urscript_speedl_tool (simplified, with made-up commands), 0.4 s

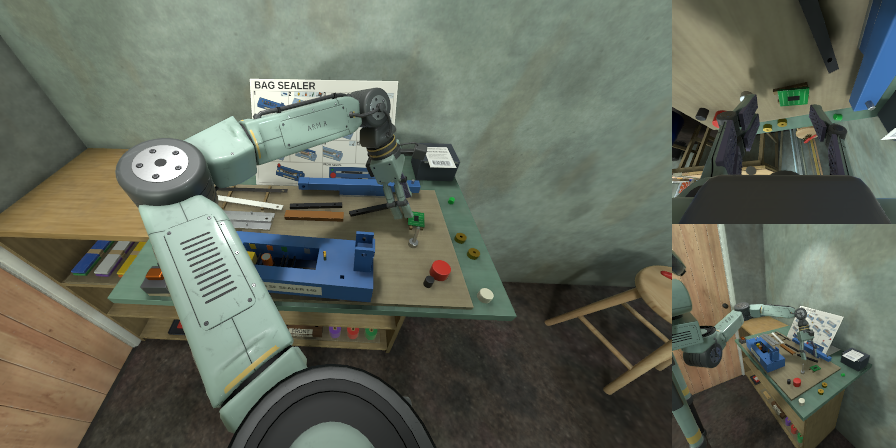R 169 431 483, 45 89 -10, 30 -4 95, 65. Base. Camera 519, 0 73 69, 100 0 0

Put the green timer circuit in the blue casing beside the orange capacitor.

speedl(in_tool([-0.010, 0.035, 0.073, -0.01, -0.08, -0.21]), a=5)
rq_move(118)
set_base([0.000, 0.000, 0.000])
